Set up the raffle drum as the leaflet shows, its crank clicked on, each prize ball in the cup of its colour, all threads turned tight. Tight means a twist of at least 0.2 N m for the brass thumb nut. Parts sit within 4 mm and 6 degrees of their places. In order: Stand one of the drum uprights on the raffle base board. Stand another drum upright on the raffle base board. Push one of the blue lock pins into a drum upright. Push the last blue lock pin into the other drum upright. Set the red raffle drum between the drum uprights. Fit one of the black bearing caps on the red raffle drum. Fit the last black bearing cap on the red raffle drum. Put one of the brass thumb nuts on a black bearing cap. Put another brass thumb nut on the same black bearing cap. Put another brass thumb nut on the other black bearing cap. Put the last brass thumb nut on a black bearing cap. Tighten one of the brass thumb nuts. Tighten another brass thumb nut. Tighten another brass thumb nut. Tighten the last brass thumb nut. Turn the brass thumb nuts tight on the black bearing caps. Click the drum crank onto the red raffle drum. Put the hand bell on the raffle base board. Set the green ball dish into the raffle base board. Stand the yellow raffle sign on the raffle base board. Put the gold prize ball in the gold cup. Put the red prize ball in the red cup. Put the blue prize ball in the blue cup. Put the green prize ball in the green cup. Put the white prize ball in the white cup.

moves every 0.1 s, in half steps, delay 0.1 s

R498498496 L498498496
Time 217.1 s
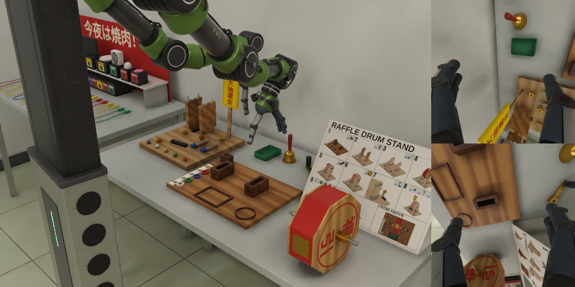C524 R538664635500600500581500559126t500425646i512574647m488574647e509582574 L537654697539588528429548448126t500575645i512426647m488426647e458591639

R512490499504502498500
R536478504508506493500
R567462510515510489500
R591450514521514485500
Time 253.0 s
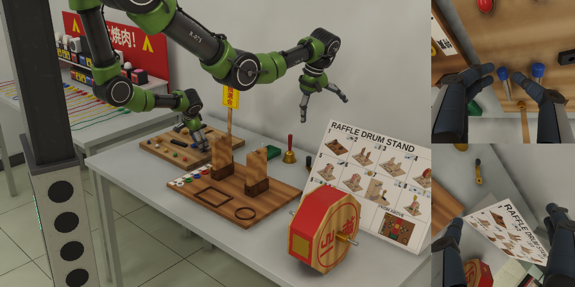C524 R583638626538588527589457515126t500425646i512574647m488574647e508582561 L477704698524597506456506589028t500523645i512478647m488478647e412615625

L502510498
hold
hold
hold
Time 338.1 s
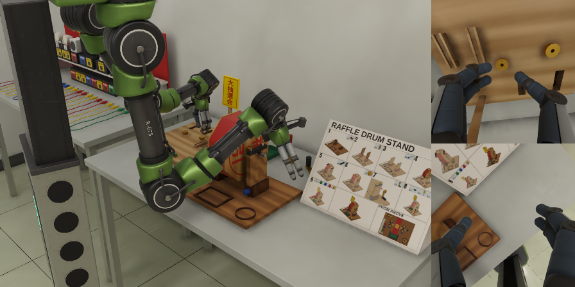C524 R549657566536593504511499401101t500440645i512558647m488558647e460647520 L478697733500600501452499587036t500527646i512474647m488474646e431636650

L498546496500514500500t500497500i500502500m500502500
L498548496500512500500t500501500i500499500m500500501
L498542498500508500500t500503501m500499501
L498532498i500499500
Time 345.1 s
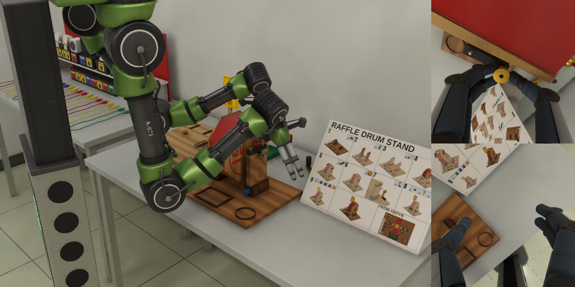C524 R549657566536593504511499401101t500440645i512558647m488558647e460647520 L534661628500600500539500592015t500516645i512483646m488485646e447636614

L498514500
L498514500
L498514500
L498512500500504500500
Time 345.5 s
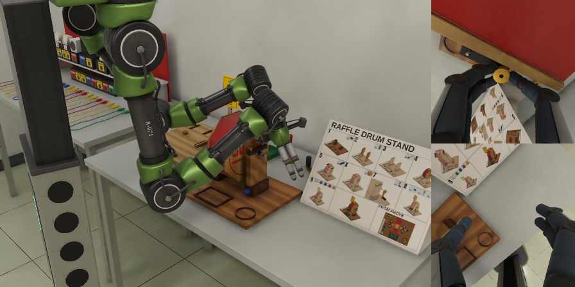C524 R549657566536593504511499401101t500440645i512558647m488558647e460647520 L535664628500600500539500592015t500516645i512483646m488485646e446637614

L498508500500518500500
L498504500500532498500
L498502500500542498500
L498502500500548498500
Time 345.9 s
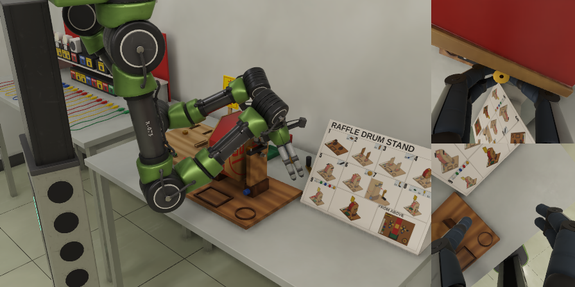C524 R549657566536593504511499401101t500440645i512558647m488558647e460647520 L535665627500600500546500589014t500516645i512483646m488485646e445637615

L498502500500550500500
L498502500500550500500
L498502500500548500500
L498502500500548500500
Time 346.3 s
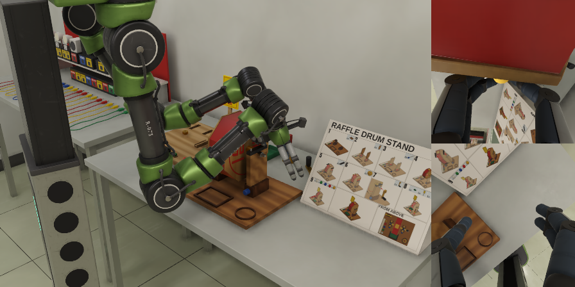C524 R549657566536593504511499401101t500440645i512558647m488558647e460647520 L535665627500600500568500573014t500516645i512483646m488485646e441639616

L498502500500550500500
L498502500500546498500
L498502500500532498500
hold
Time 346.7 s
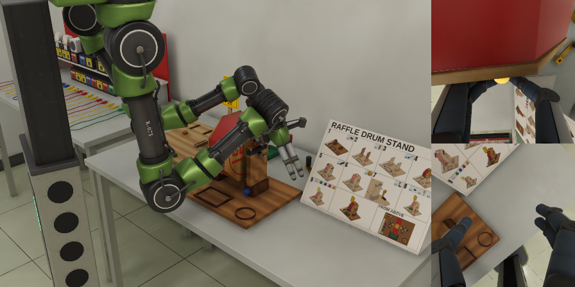C524 R549657566536593504511499401101t500440645i512558647m488558647e460647520 L535665627500600500585500552014t500516645i512483646m488485646e439640617

hold
L498502502
hold
L498498500
hold
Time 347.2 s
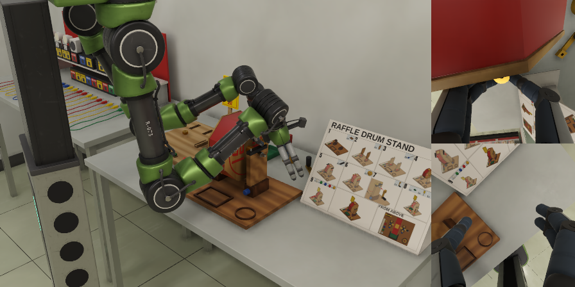C524 R549657566536593504511499401101t500440645i512558647m488558647e460647520 L535665627501600500589500546014t500516645i512483646m488485646e438640617

hold
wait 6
L498500500t500493498i500507498m500506498
L498502502500502500500t500498500i500502500m500502500
Lt500501500i500499500m500499500
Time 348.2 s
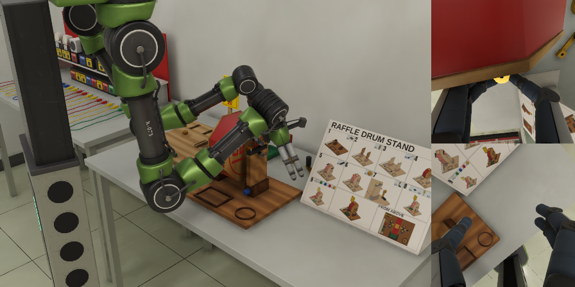C524 R549657566536593504511499401101t500440645i512558647m488558647e460647520 L535665627500600500589500546015t500516645i512483646m488485646e438640617

L498498502t500502500i500498500m500498500
L500476500t500503500i500497500m500497500
L502446500500498500500t500506500i500495500m500494500
L514410501496494500500t500508500i500492500m500490500
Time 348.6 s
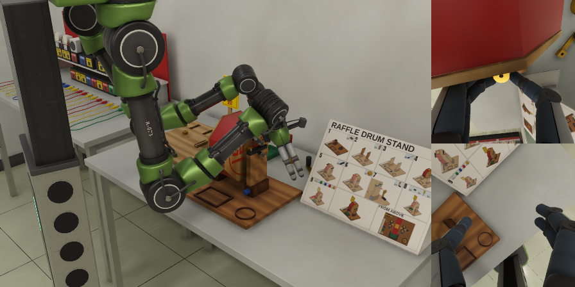C524 R549657566536593504511499401101t500440645i512558647m488558647e460647520 L535664627500600500589500545021t500519645i512480646m488482647e438640617

L525388508492486503500i500494500
L524380530490478505500t500504500i500497500m500495500
L514388559491470509500m500499500
L492416593493466511500t500501500
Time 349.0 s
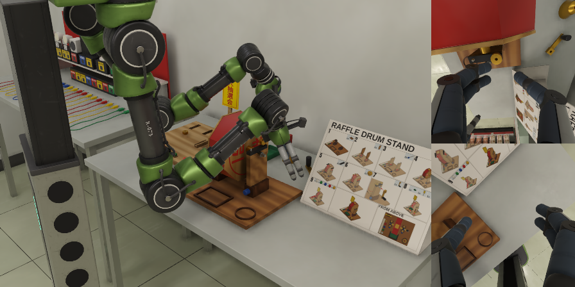C524 R549657566536593504511499401101t500440645i512558647m488558647e460647520 L538646630499600496585503552036t500526645i512474647m488473647e448636618

L472448616493464512500
L452484629495464512500
L443508632497464512500
L438530626501466512500
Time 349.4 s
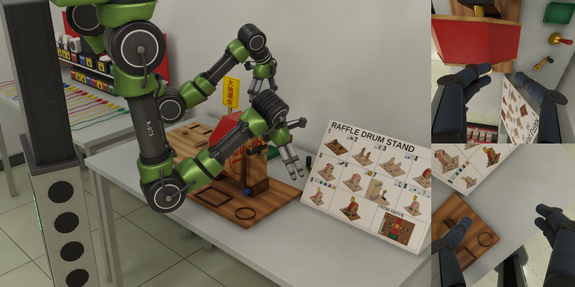C524 R549657566536593504511499401101t500440645i512558647m488558647e460647520 L534638648494599491572511568036t500527645i512474647m488474647e456630626

L436542622501468510500
L433552617501468510500
L431558615503470508500
L429562613502470506500
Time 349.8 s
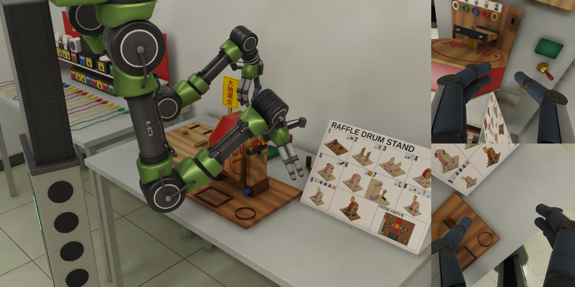C524 R549657566536593504511499401101t500440645i512558647m488558647e460647520 L524645668490599489557515581036t500527645i512474647m488474647e451632633

L429564611504470506500
L427564607504468504500
L427566605504468504500
L425566603504470502500
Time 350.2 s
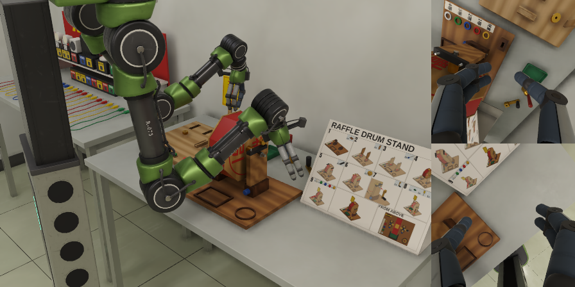C524 R549657566536593504511499401101t500440645i512558647m488558647e460647520 L512656687489599489542515590036t500527645i512474647m488474647e444635638

L423568603506470502500
L422566601506470500500
L420568601508468499500
L418566600508468499500
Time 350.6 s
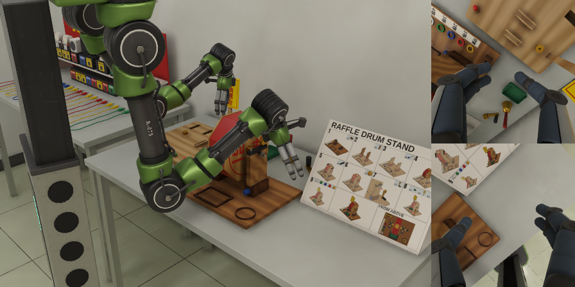C524 R549657566536593504511499401101t500440645i512558647m488558647e460647520 L499667704490599489525513596036t500527645i512474647m488474647e437637642

L416564598508468499500
L414564598508468497500
L414564596510470497500
L412564596510470495500
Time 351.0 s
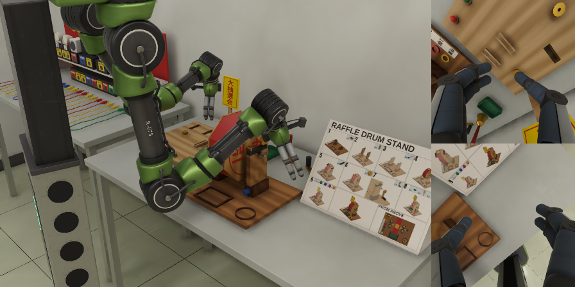C524 R549657566536593504511499401101t500440645i512558647m488558647e460647520 L486679721493599491507510599036t500527645i512474647m488474647e431638646

L412562594510470495500
L412558590510470495500
L417554584510472495500
L427548575510474495500
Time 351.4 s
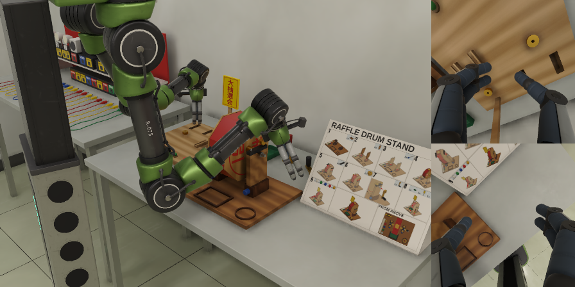C524 R549657566536593504511499401101t500440645i512558647m488558647e460647520 L471689736496600495490505599036t500527645i512474647m488474647e427638650

L436540564510478495500
L451530549508484495500
L462522535506488496500
L477514520
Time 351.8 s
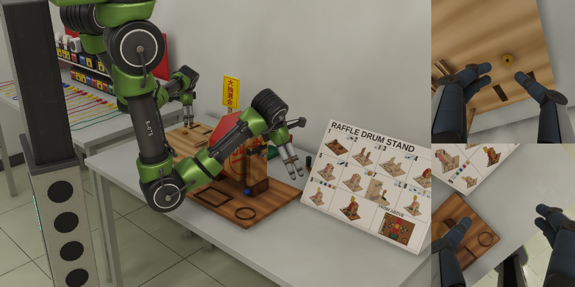C524 R549657566536593504511499401101t500440645i512558647m488558647e460647520 L461696747499600499478501598036t500527645i512474647m488474647e424637654

hold
hold
hold
hold
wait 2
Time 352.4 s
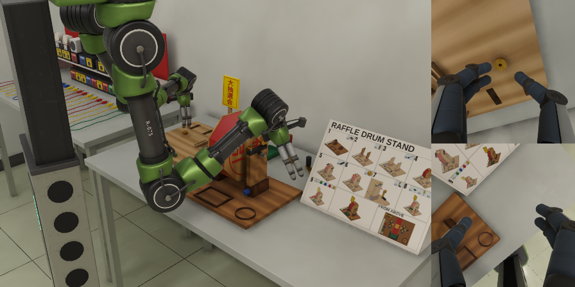C524 R549657566536593504511499401101t500440645i512558647m488558647e460647520 L459698749500600500476500597036t500527645i512474647m488474647e423636655

L500496496
L500496494
hold
L500498496
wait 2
L498514496
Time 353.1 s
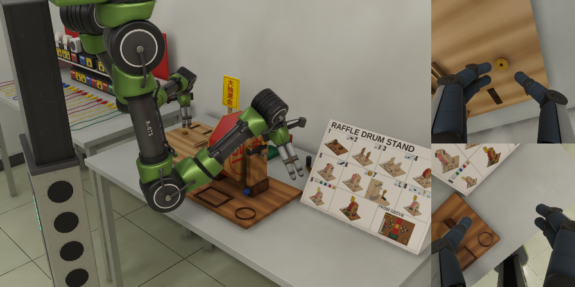C524 R549657566536593504511499401101t500440645i512558647m488558647e460647520 L460697749500600500476500597036t500527645i512474647m488474647e423637655

L496528494
L495542492
L496544494
L498540494
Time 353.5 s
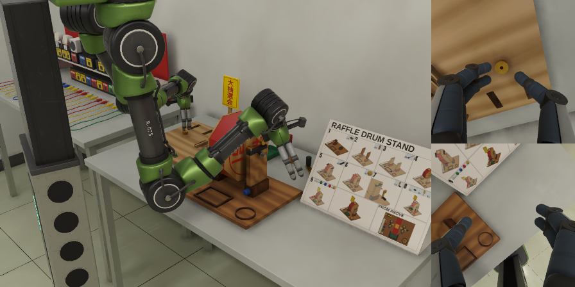C524 R549657566536593504511499401101t500440645i512558647m488558647e460647520 L459701748500600500476500597036t500527645i512474647m488474647e423637655

L498530496
hold
L500506498
hold
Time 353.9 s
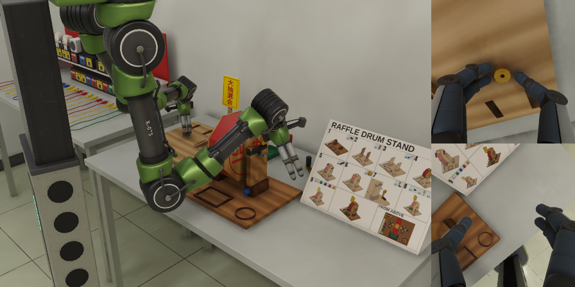C524 R549657566536593504511499401101t500440645i512558647m488558647e460647520 L459707748500600500476500597036t500527645i512474647m488474647e423636655

hold
hold
Lt500496500i500504500m500505500
Lt500495500i500505500
Lt500495500m500505500
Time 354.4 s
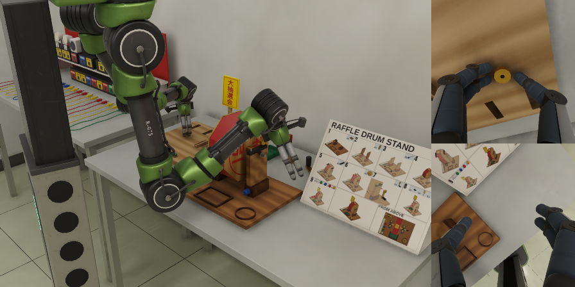C524 R549657566536593504511499401101t500440645i512558647m488558647e460647520 L459707748500600500476500597033t500525645i512475647m488476647e423636655

Lt500495500i500505500m500505500
Lt500495500i500505500m500505500
Lt500495500i500505500m500505500
Lt500495500i500505500m500505500
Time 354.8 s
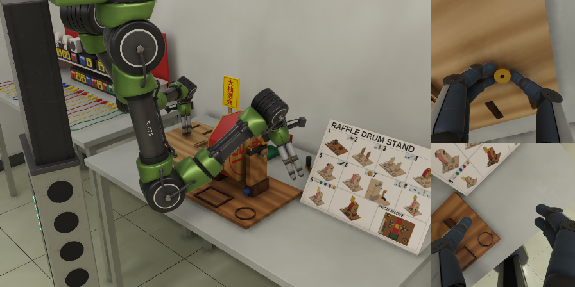C524 R549657566536593504511499401101t500440645i512558647m488558647e460647520 L459707748500600500476500597021t500519645i512481647m488482647e423636655

L498496498t500499500i500505500m500506500
L498486498t500497499i500502499m500502499
L500472496t500492497i500505498m500505498
L505454492500500502500t500487495i500508497m500507497
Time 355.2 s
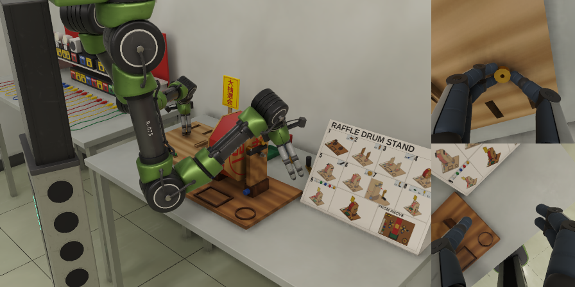C524 R549657566536593503511499401101t500440645i512558647m488558647e460647520 L459707748500600500476500597018t500518646i512483647m488484647e423636655

L515438483498504504500t500487494i500510496m500509496
L532426466494508506500t500487495i500511496m500510496
L551416449493512509500t500488496
L566414432491516511500t500489496
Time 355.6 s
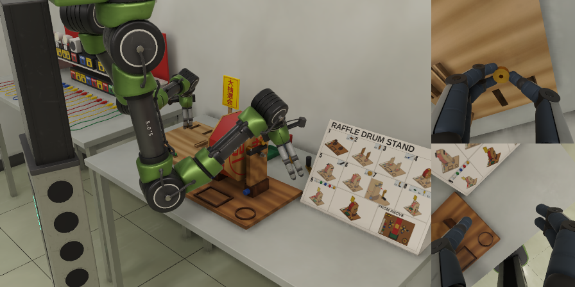C524 R549657566536593503511499401101t500440645i512558647m488558647e460647520 L462697745498600498478501598015t500516644i512483647m488485646e424637654

L575414421489518511500
L577416415489520511500
L578418413489520511500
L578422409491522511500
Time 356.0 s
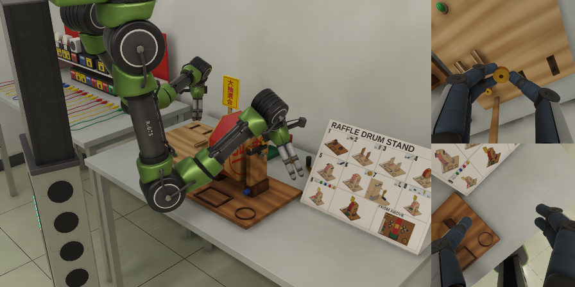C524 R549657566536593503511499401101t500440645i512558647m488558647e460647520 L474683732491599493488506599015t500516645i512483647m488485646e428637651

L578424407491522509500
L576428405492522507500
L576428403494522504500
L574430403494522504500
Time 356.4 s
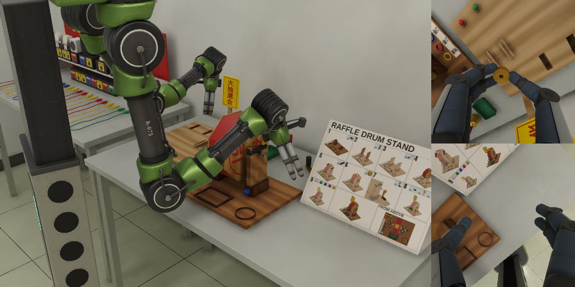C524 R549657566536593503511499401101t500440645i512558647m488558647e460647520 L488671717485598491501510600015t500516645i512483647m488485646e434636648

L574430401496522502500
L572430399496522502500
L571432397498524500500
L569434393498524498500
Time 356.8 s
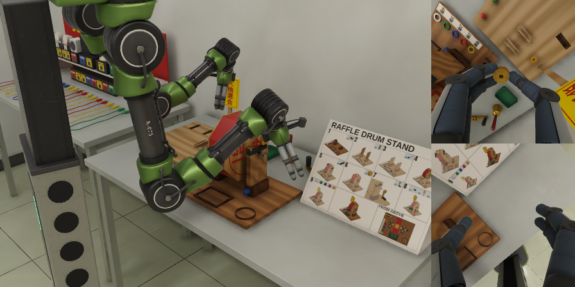C524 R549657566536593503511499401101t500440645i512558647m488558647e460647520 L500659701482598491513511598015t500516645i512483647m488485646e441635644

L567436391500524496500
L565438390500524496500
L561440388500524494500
L559444386499524492500
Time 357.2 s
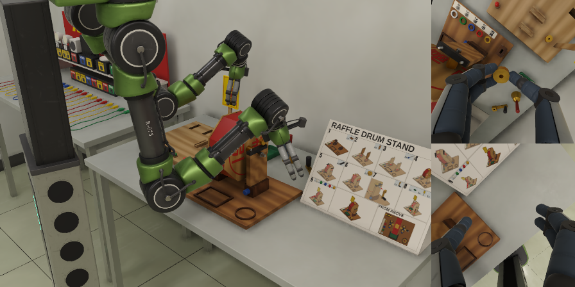C524 R549657566536593504511499401101t500440645i512558647m488558647e460647520 L512649683483598494527511596015t500516645i512483647m488485646e447633638

L556446382501524490500
L552450378501522490500
L548454377501522488500
L542460373501524488500
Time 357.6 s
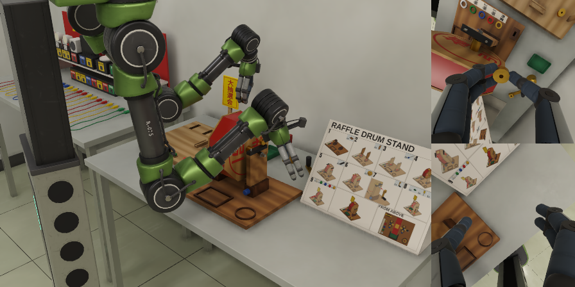C524 R549657566536593504511499401101t500440645i512558647m488558647e460647520 L522641664487599497540508591015t500516645i512483647m488485646e452632631

L536468369501524488500
L527478366501524486500
L519492362499522486500
L505514365499520486500
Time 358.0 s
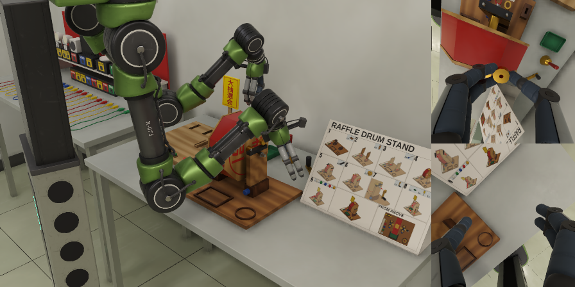C524 R549657566536593504511499401101t500440645i512558647m488558647e460647520 L528636643494600499553503585015t500516645i512483647m488485646e454632622

L492536372499518490500
L477560393499514492500
L469578418500510496500
L467584448500506500500
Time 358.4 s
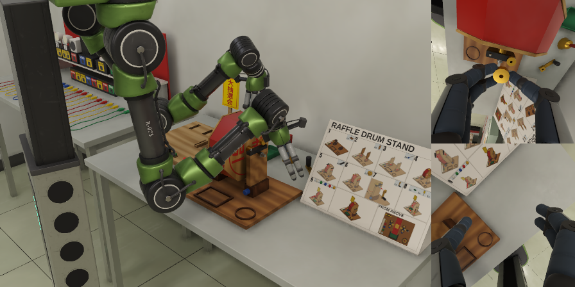C524 R549657566536593504511499401101t500440645i512558647m488558647e460647520 L528642622500600500561500579015t500516645i512483647m488485646e448636614

L470580470
L481568485
L488552495
L494532498
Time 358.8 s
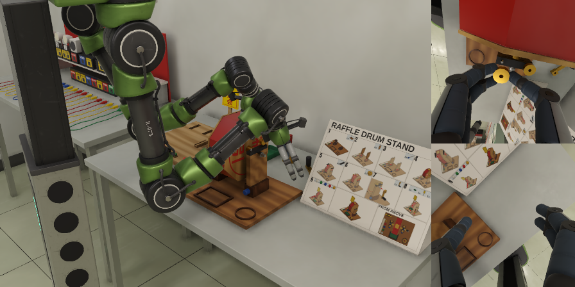C524 R549657566536593504511499401101t500440645i512558647m488558647e460647520 L524655617500600500563500578015t500516645i512483647m488485646e438640612

hold
hold
hold
hold
Lt500489496i500512495
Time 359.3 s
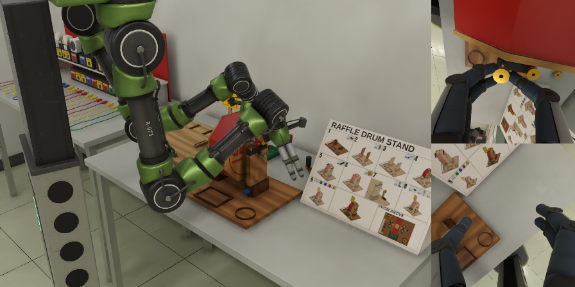C524 R549657566536593504511499401101t500440645i512558647m488558647e460647520 L524658617500600500563500578015t500516645i512483647m488485646e436641612

hold
L496498504
hold
hold
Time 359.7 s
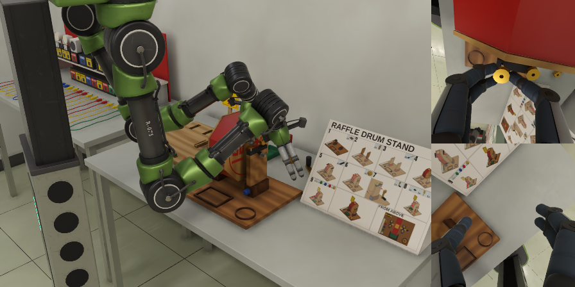C524 R549657566536593504511499401101t500440645i512558647m488558647e460647520 L524658617500600500563500578015t500516645i512484646m488485646e436641612

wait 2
L498502500
L498506498
L496510498
L496512498
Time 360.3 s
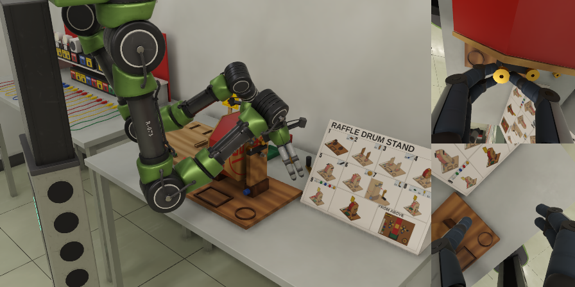C524 R549657566536593504511499401101t500440645i512558647m488558647e460647520 L523659617500600500562500578015t500516645i512484646m488485646e436641612

L496514498
L498514498
L498514498
L498514498
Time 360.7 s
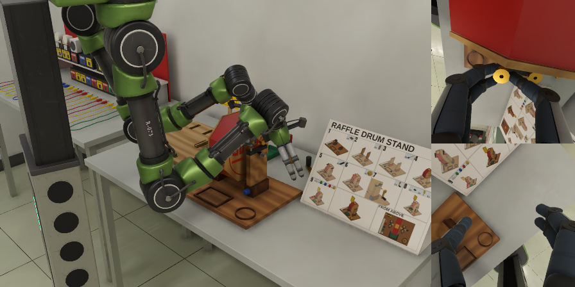C524 R549657566536593504511499401101t500440645i512558647m488558647e460647520 L523661617500600500563500578015t500516645i512484646m488485646e435642612

L498514500
L498512500
L498512500
L498512500
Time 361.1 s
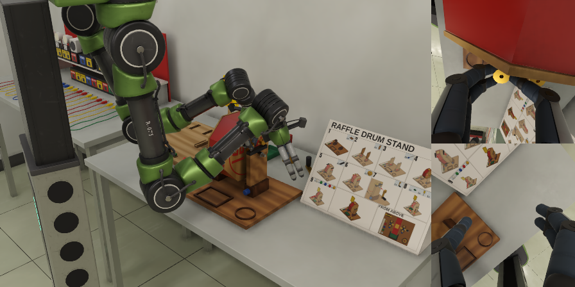C524 R549657566536593504511499401101t500440645i512558647m488558647e460647520 L523663617500600500562500578015t500516645i512484646m488485646e434642612

L498512500500506500500
L496510500500520500500
L496510500500534500500
L498498500500494500500
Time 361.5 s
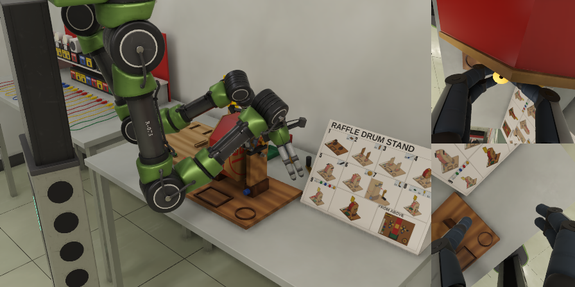C524 R549657566536593504511499401101t500440645i512558647m488558647e460647520 L523665616500600500565500576014t500516645i512484646m488485646e433642613

hold
hold
hold
hold
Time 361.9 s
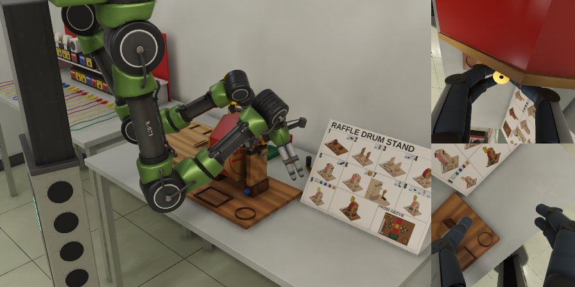C524 R549657566536593504511499401101t500440645i512558647m488558647e460647520 L524664617500600500564500577015t500516645i512484646m488485646e433642613

hold
L498500500500516500500
L498500500500528500500
L498500500500528500500
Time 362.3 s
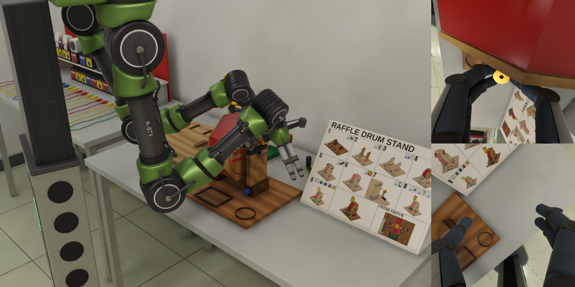C524 R549657566536593504511499401101t500440645i512558647m488558647e460647520 L523664616500600500564500576015t500516645i512484646m488485646e433642612

hold
hold
hold
hold
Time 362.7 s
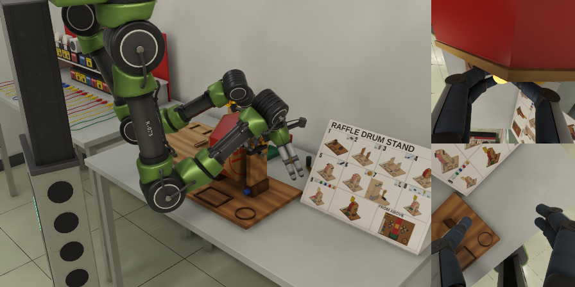C524 R549657566536593504511499401101t500440645i512558647m488558647e460647520 L524664616500600500573500568015t500516645i512484646m488485646e432643613

L498490500500496500500
L498480502500492500500
L498472502500486498500
L498470504500482498500
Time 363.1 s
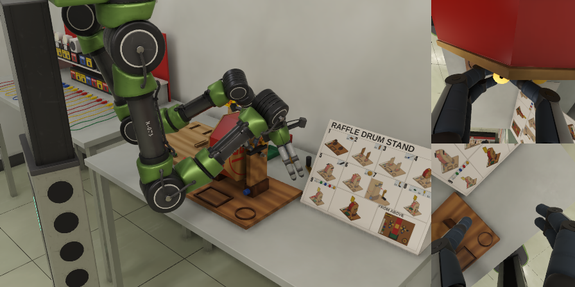C524 R549657566536593504511499401101t500440645i512558647m488558647e460647520 L524663617500600500572500569015t500516645i512484646m488485646e432642613

L496472502500480500500
L498476502500482500500
hold
hold
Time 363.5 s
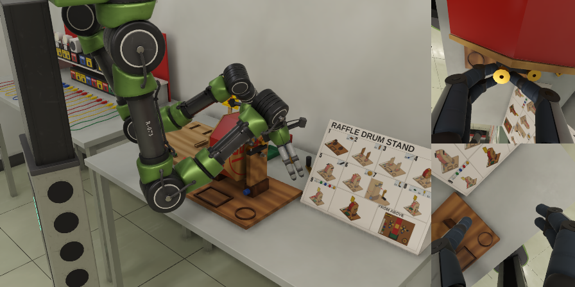C524 R549657566536593504511499401101t500440645i512558647m488558647e460647520 L524659617500600500565500576015t500516645i512484646m488485646e435642612

L496496502500498500500
hold
hold
hold
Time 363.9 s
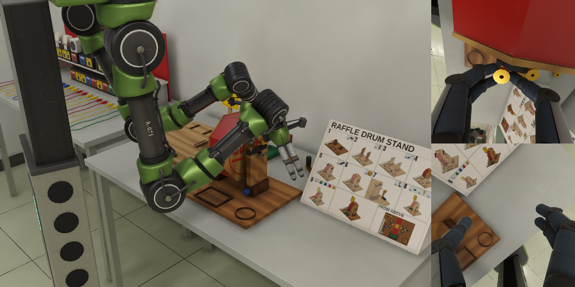C524 R549657566536593504511499401101t500440645i512558647m488558647e460647520 L523658617500600500563500578015t500516645i512484646m488485646e436641612

L498502500
L498506500
L498512498
L498514498
